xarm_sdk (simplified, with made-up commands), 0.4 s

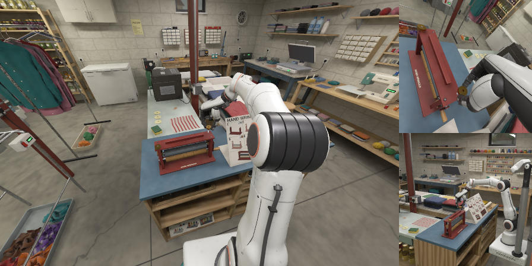R 648 -13 224, 0 0 -100, 65 76 0, 12, tips 21 43 176, 22 88 178, 9 64 89, -14 60 80, -31 59 73. Base. Camera 27 142 676, 77 -13 -62, -16 -99 0
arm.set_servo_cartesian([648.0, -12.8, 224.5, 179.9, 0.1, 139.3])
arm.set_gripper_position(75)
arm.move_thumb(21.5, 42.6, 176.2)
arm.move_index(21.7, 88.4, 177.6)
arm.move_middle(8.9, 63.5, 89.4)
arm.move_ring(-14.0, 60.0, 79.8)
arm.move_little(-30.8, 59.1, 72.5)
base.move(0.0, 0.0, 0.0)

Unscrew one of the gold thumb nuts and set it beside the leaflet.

arm.set_servo_cartesian([579.4, -28.3, 221.1, 179.8, 0.0, 147.1])
arm.set_gripper_position(0)
arm.move_thumb(22.4, 55.6, 173.1)
arm.move_index(23.7, 74.8, 173.7)
arm.move_middle(9.2, 63.0, 89.7)
arm.move_ring(-14.2, 60.4, 79.3)
arm.move_little(-30.2, 58.8, 73.0)
base.move(-0.3, 0.1, 0.0)
